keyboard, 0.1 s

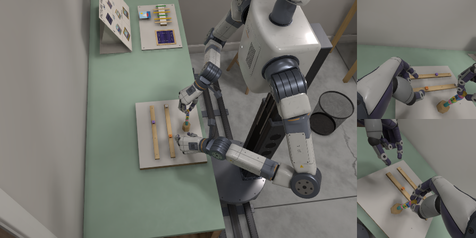R 86 1201 851, 0 100 -1, -90 0 -43, 4, tips 14 37 124, 25 55 125, 7 56 125, -9 41 58, -21 41 53. L 63 1196 711, -17 67 72, 97 0 23, 20, tips 15 -22 124, 15 -71 126, 6 -43 74, -10 -41 66, -21 -39 59. Base. Camera 1388, 3 83 55, 100 -3 0

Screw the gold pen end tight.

R> e10 x4
